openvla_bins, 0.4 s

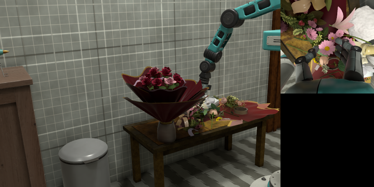R 360 53 1662, -17 94 30, -19 -33 92, 41, tips 0 -29 122, 19 26 123, 0 27 124, -19 26 123. Camera 604, -6 -97 -25

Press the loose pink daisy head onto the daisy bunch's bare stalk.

127 130 128 128 128 128 91 128 128 128 128 128 128 128 128 128 128 128 128
